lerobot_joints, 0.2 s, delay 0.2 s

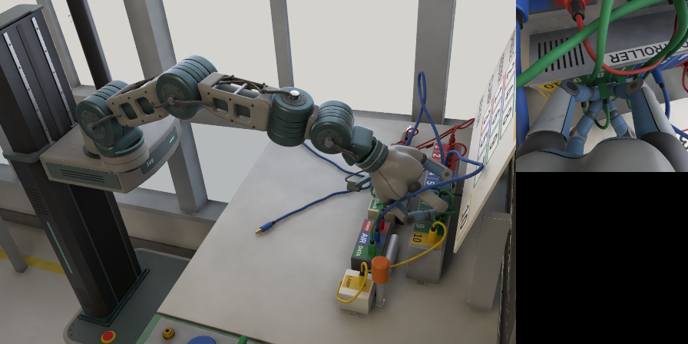R joints 40 -32 59 46 -18 27 -33, 898 -118 975, 72 17 -67, 49 57 66, 4, tips 0 -14 153, 22 0 158, 0 9 152, -8 0 151. Torso joints 579. Base. Camera 938 -900 1634, -37 72 -59, 92 38 -12
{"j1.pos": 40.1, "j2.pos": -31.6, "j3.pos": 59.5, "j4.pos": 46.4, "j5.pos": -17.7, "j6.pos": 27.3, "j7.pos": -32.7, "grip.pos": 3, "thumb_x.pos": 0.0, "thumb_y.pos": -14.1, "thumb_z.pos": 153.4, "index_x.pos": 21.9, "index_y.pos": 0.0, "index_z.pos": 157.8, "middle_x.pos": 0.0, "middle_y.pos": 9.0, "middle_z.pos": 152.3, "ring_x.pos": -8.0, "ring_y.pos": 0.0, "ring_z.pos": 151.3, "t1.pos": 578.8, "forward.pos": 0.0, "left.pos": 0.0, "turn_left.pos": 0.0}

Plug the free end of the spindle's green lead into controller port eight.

{"j1.pos": 40.3, "j2.pos": -31.7, "j3.pos": 59.3, "j4.pos": 46.8, "j5.pos": -18.1, "j6.pos": 27.3, "j7.pos": -32.6, "grip.pos": 0, "thumb_x.pos": 0.0, "thumb_y.pos": 6.4, "thumb_z.pos": 140.8, "index_x.pos": -19.0, "index_y.pos": 0.0, "index_z.pos": 128.6, "middle_x.pos": 0.0, "middle_y.pos": -17.7, "middle_z.pos": 131.0, "ring_x.pos": 16.0, "ring_y.pos": 0.0, "ring_z.pos": 132.3, "t1.pos": 578.6, "forward.pos": 0.0, "left.pos": 0.0, "turn_left.pos": 0.0}
